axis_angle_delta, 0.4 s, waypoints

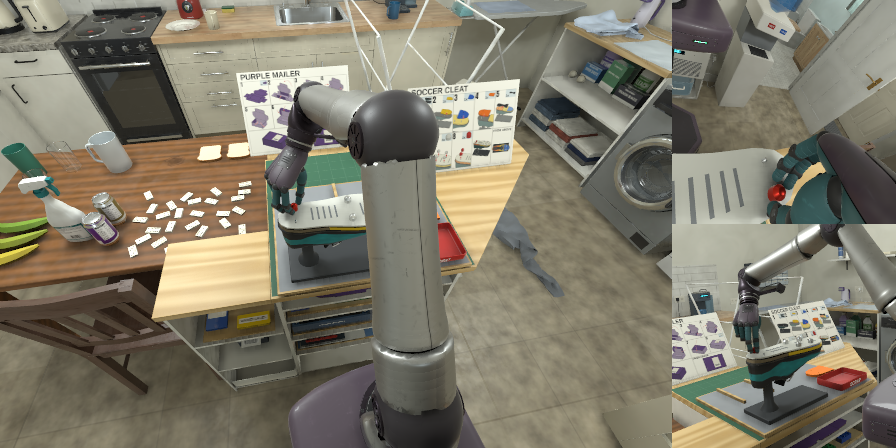R 536 66 231, 0 0 -100, -59 81 0, 19, tips 15 29 124, 24 63 125, 5 63 125, -10 41 57, -22 41 51. Base. Camera 17 129 754, 62 -20 -76, -31 -95 0

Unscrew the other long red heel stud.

position: 0.0 -0.1 0.0; rotation: 0.00 0.00 -1.00 58.4; gripper: 2.1; thumb: 0.0 0.0 0.0; index: 0.0 0.1 0.0; middle: 0.1 0.1 0.0; ring: 0.0 -0.1 0.6; little: 0.1 -0.3 0.6
base: 0.0 0.0 0.0
